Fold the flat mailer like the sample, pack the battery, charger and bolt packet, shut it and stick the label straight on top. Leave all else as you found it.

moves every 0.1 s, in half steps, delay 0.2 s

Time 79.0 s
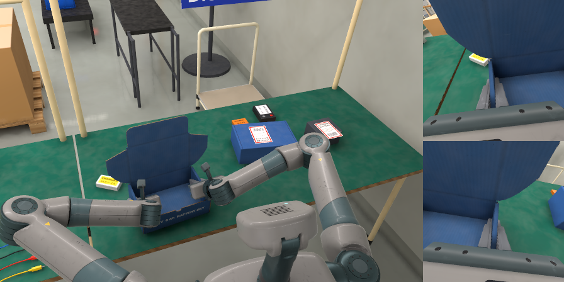C540 R493762503465558574590500543010e594702481 L438762476465560572590501544009e389691397

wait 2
L498494501
hold
L498496501
L496508501
L494520500
L492532500
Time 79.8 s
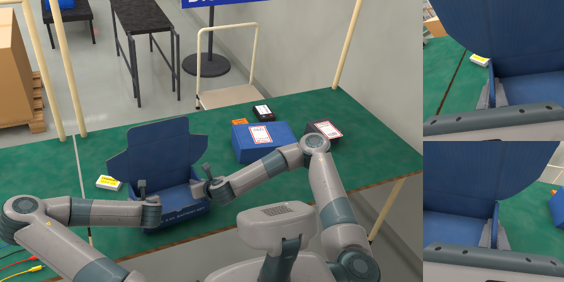C540 R493762503464558573590500543010e594702481 L438762476464560572590501544009e389691397

L490536499
L490536499507500504495
hold
L490530497
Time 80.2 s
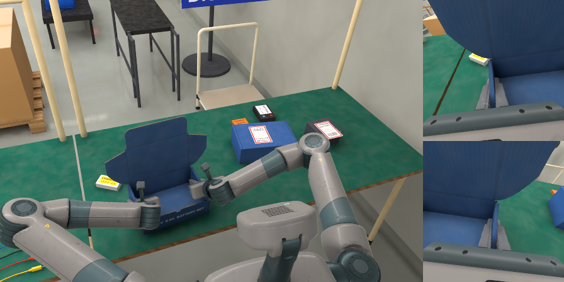C540 R493763503465559573590500543010e594701481 L438764476466561571590500543009e388693396

hold
L490528497512498508500
hold
hold
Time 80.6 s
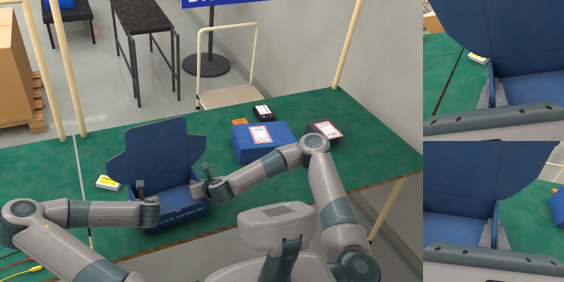C540 R493763503466559573590500543010e594702481 L438764476467562571590499543009e388693396

hold
L490528497512498508505
L488530497512498508509
hold
